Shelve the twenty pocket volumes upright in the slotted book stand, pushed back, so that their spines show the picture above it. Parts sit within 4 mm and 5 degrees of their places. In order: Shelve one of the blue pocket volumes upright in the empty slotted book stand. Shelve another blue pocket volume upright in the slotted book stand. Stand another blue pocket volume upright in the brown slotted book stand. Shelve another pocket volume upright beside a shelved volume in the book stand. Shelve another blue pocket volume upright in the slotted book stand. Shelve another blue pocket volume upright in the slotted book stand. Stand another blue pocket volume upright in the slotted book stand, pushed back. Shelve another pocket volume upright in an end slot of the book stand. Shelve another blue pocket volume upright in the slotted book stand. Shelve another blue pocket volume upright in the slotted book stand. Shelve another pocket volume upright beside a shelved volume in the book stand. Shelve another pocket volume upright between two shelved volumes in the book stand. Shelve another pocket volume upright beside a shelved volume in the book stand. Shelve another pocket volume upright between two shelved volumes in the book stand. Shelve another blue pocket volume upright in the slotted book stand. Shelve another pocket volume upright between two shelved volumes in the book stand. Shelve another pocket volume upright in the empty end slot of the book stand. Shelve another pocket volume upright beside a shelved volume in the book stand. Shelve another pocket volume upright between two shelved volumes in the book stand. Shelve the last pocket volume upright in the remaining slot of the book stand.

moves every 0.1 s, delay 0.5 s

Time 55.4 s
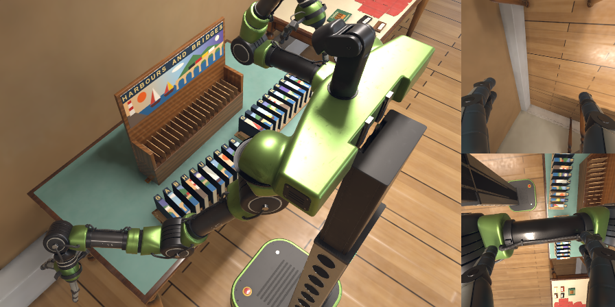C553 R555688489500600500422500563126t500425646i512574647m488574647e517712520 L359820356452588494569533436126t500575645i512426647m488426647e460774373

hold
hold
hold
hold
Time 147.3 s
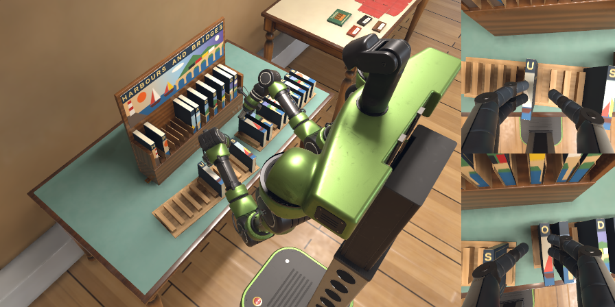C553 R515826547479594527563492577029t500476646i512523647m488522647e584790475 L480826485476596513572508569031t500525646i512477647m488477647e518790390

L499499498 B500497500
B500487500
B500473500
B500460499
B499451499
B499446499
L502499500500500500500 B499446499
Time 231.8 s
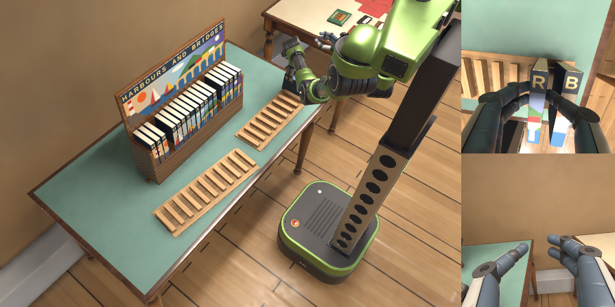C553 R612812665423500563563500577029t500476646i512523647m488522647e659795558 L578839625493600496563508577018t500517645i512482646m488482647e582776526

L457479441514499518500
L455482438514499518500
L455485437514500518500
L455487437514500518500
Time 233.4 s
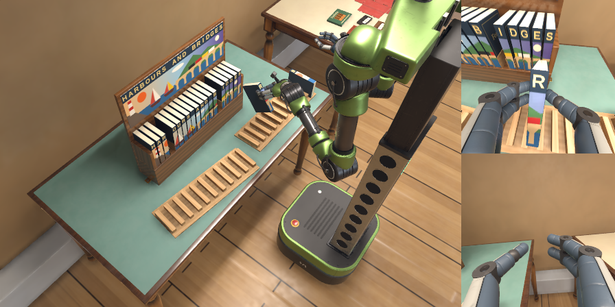C553 R612812664423500563563500577029t500476646i512523647m488522647e659795559 L530812565431554548559504581018t500517644i512482646m488482647e603792448

L482499492515498520500
L483500502515498519500
L484500507513499516500
L487500507510499513500
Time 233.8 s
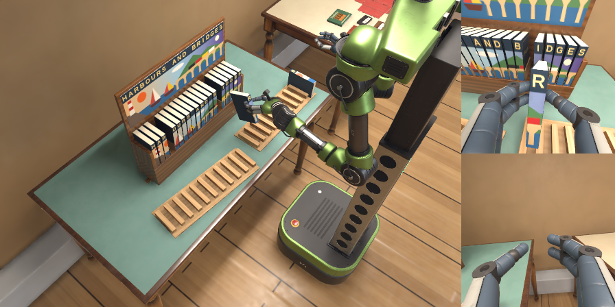C553 R612812664423500563563500577029t500476646i512523647m488522647e659795559 L517812548423533555558502581018t500517644i512482646m488482647e617788449

L491499505
hold
L499498500502500502500
hold
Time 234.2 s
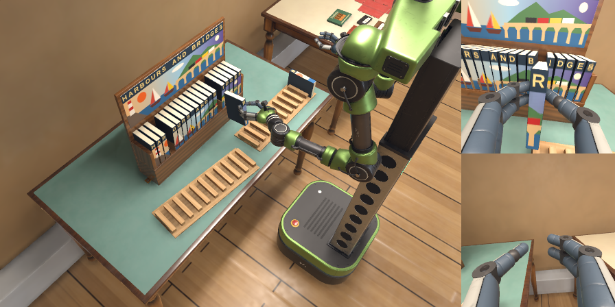C553 R612812665423500563563500577029t500476646i512523647m488522647e659795559 L511812545418507557557500582018t500517644i512482646m488482647e616790452

L501499499501500501500
hold
hold
hold
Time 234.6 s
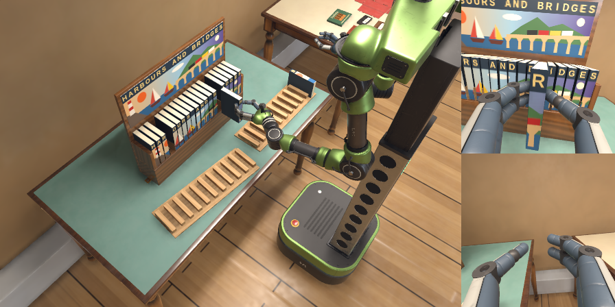C553 R612812665423500563563500577029t500476646i512523647m488522647e659795559 L508812547418497557557500582018t500517644i512482646m488482647e613791454

L500499499
L498499500499499500500
L493499505
L488498509
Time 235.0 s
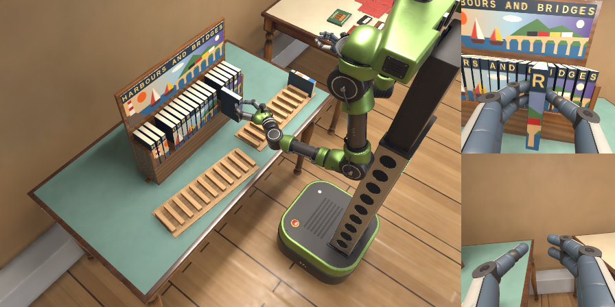C553 R612812665423500563563500577029t500476646i512523647m488522647e659795559 L508811547418496557557500582018t500517644i512482646m488482647e613791454

L489498509
hold
hold
hold
hold
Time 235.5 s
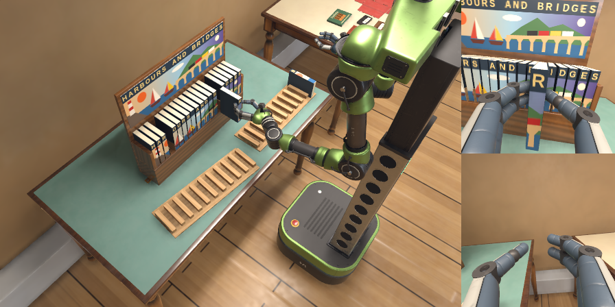C553 R612812664423500563563500577029t500476646i512523647m488522647e659795559 L506812549417497556556500583018t500517644i512482646m488482647e611791455

L500499499t500480491i500519492
L500499499
L499499498
hold
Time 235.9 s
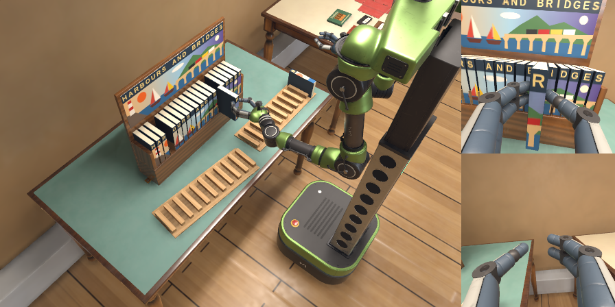C553 R612812665423500563563500577029t500476646i512523647m488522647e659795559 L504811550417497556556500583018t500517644i512482646m488482647e609792456

hold
hold
L489500508
L476502518
L465504528
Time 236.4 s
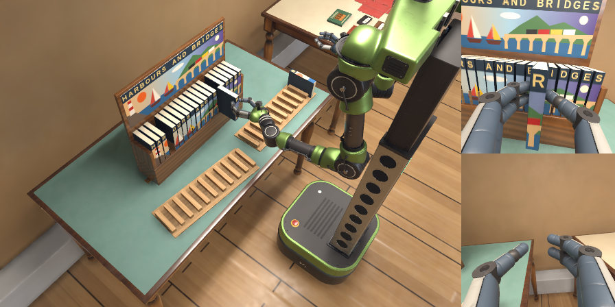C553 R612812665423500563563500577029t500476646i512523647m488522647e659795559 L504811550417497556556500583018t500517644i512482646m488482647e609792456

L460506531t500485494i500514494m500516494
L466505526t500495498i500505498m500505498
L476503518t500501500i500499500m500499500
L488501509t500502500i500498500m500498500
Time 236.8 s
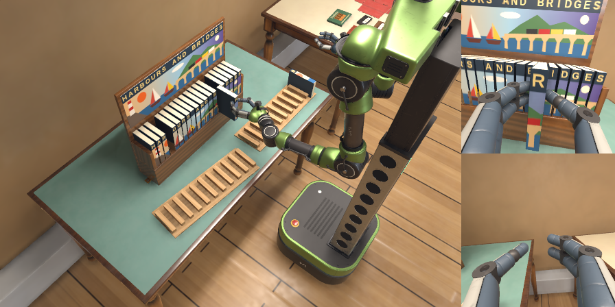C553 R612812664423500563563500577029t500476646i512523647m488522647e659795559 L501812552417496556556500583018t500517644i512482646m488483647e606793458

L497501501t500502500i500497500m500497500
L508504492500499499500t500503500i500496500m500496500
L516510483499497498500i500497500m500497500
L513515478498496496500
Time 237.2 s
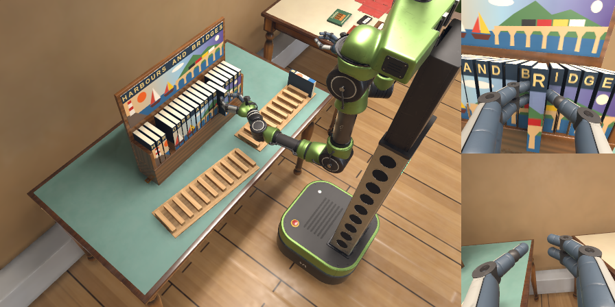C553 R612812665423500563563500577029t500476646i512523647m488522647e659795559 L490814561417496556556500583021t500519645i512481646m488482646e595795466

L504518478498495496500
L493518484498496497500
L486517493
L479512504
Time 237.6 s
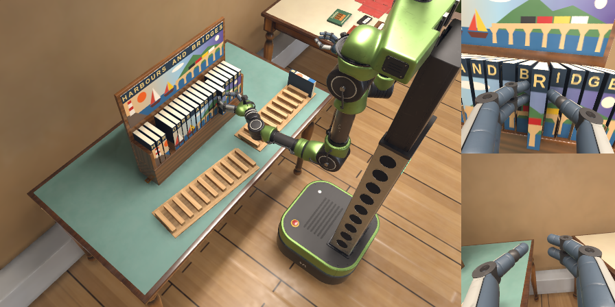C553 R612812665423500563563500577029t500476646i512523647m488522647e659795558 L491815560417497555555500583028t500523645i512478647m488478647e596795466

L474508511t500495499
L476504511t500492498
L484503506499499499500t500497499i500501500m500501500
L494502499498499497500t500494499i500503499m500503499
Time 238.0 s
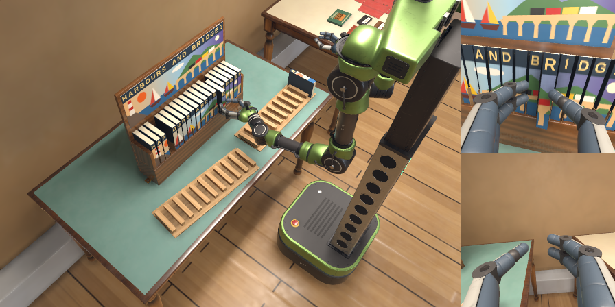C553 R613812665423500563563500577029t500476646i512523647m488522647e659795559 L492820555415501552552500585033t500527645i512477647m488478647e598795464

L503502494496499495500t500490498i500506498m500506498
L515500494493499492500t500485496i500509497m500509497
L527500497491500490500t500483496i500508498m500508498
L541498508490500488500i500504499m500504499
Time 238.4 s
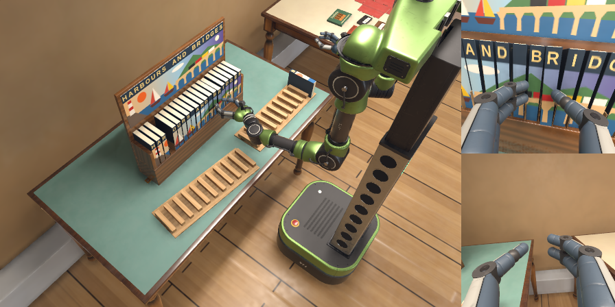C553 R613812665423500563563501577029t500476646i512523647m488522647e659795559 L486822559415501552552500585035t500530645i512477647m488478647e592795468

L551497519490500488500t500506503i500492503m500491503
L557497529490501487500m500490503
L560497534490501487500i500492502
L560498536491501487500
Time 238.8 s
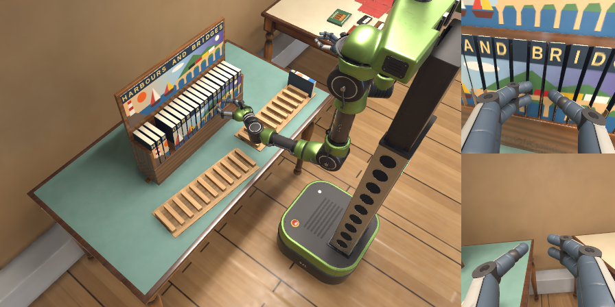C553 R612812665423500563563500577029t500476646i512523647m488522647e659795559 L489823557415510552552501585016t500518643i512485644m488486644e596795466

L560498538491501487500
L559498538491501487500
L558498539490501487500
L556499540490500487500
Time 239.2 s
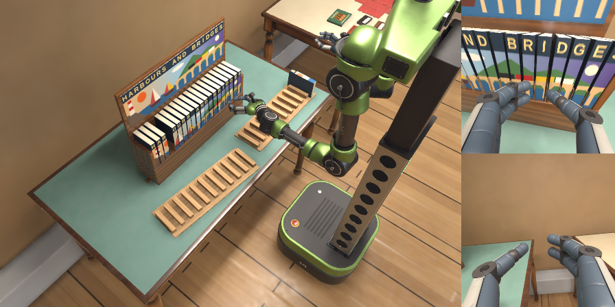C553 R612812664423500563563500577029t500476646i512523647m488522647e659795559 L506823565418528550553504585028t500523645i512478647m488478647e600794459

L555500541490500487500
L554501542490500487500
L554502543490501486500
L554503544490501486500
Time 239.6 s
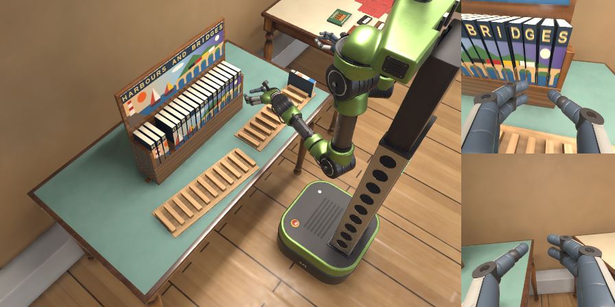C553 R612812665423500563563500577029t500476646i512523647m488522647e659795559 L525823578424544548555505583030t500524646i512477647m488477647e595794458

L553503545490501486500
L552504546490501486500
L551504547490501486500
L550505547490501486500
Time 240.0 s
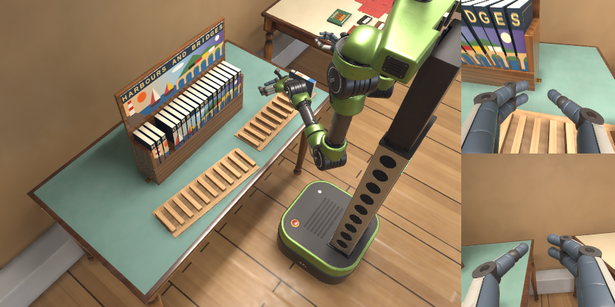C553 R612812665423500563563500577029t500476646i512523647m488522647e659795559 L542824591431559542556507582030t500524646i512477647m488477647e590795469

L549505548490502486500
L548506548490502486500
L546507548490502487500
L543508545490501487500
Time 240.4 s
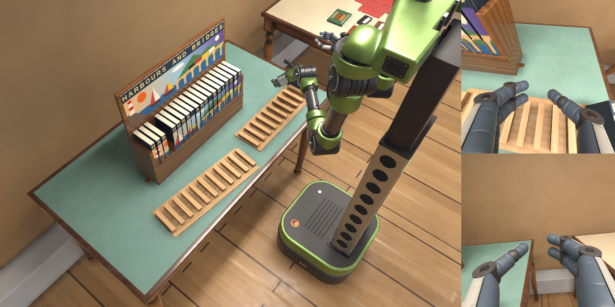C553 R612812665423500563563500577029t500476646i512523647m488522647e659795558 L559826606441573535558508581030t500524646i512477647m488477647e588794486

L537508540490501487500
L528509530490501486500
L517509519491501486500
L509509509492501488500
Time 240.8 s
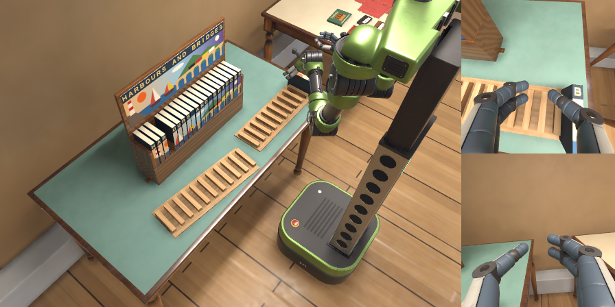C553 R612812665423500563563500577029t500476646i512523647m488522647e659795558 L575829621453584527560509579030t500524646i512477647m488477647e590788506

L503508503494501490500
hold
hold
hold
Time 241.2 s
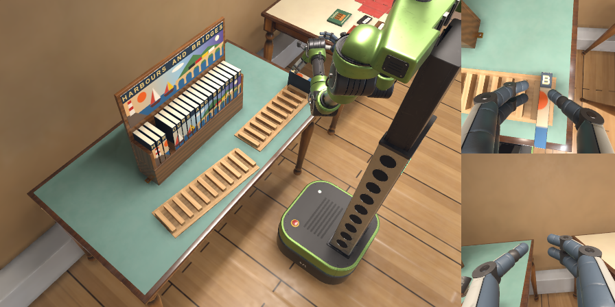C553 R612812665423500563563501577029t500476646i512523647m488522647e659795558 L585832632465592517562509578030t500524646i512477647m488477647e591780522

hold
hold
L498510499496500495500
L496520500491499489500
